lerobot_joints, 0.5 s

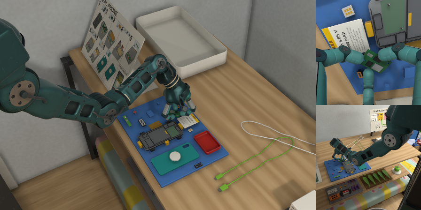R joints 10 34 65 -36 -81 -114, 575 -151 41, 1 0 -100, -24 97 0, 29, tips 0 -17 135, 22 13 137, -22 13 137. Torso joints 697. Base. Camera -262 -603 1041, 60 38 -70, 49 -87 -5
{"j1.pos": 9.8, "j2.pos": 33.7, "j3.pos": 64.9, "j4.pos": -36.4, "j5.pos": -81.4, "j6.pos": -113.6, "grip.pos": 20, "thumb_x.pos": 0.0, "thumb_y.pos": -17.3, "thumb_z.pos": 135.0, "index_x.pos": 22.4, "index_y.pos": 12.9, "index_z.pos": 136.6, "middle_x.pos": -22.3, "middle_y.pos": 12.9, "middle_z.pos": 136.6, "t1.pos": 697.2, "forward.pos": 0.0, "left.pos": 0.0, "turn_left.pos": 0.0}

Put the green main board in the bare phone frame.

{"j1.pos": 13.9, "j2.pos": 31.3, "j3.pos": 68.6, "j4.pos": -40.6, "j5.pos": -104.6, "j6.pos": -88.3, "grip.pos": 10, "thumb_x.pos": 0.0, "thumb_y.pos": -17.0, "thumb_z.pos": 134.7, "index_x.pos": 17.6, "index_y.pos": 10.0, "index_z.pos": 134.4, "middle_x.pos": -17.4, "middle_y.pos": 9.9, "middle_z.pos": 134.3, "t1.pos": 697.2, "forward.pos": 0.0, "left.pos": 0.0, "turn_left.pos": 0.0}
